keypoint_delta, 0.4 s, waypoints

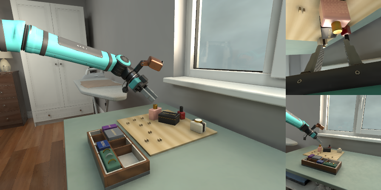R 45 181 713, 70 68 -23, 31 1 95, 44. Camera 297, -1 23 97, 100 3 0

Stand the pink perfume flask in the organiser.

R507512509505501506500499508
